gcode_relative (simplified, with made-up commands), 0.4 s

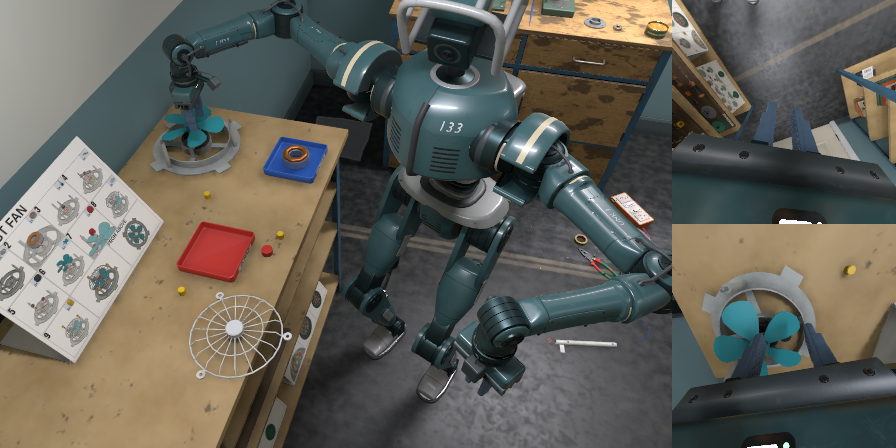R 288 -618 153, 0 1 -100, 81 58 0, 51. L 429 366 149, 0 0 -100, 20 98 0, 20. Base. Camera 903 475 1065, -48 -45 -75, -67 74 -2

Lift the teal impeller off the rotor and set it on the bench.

T1 G91 G1 X-17.9 Y-61.0 Z-19.0 A0.0 B0.0 C-8.8 S51.5
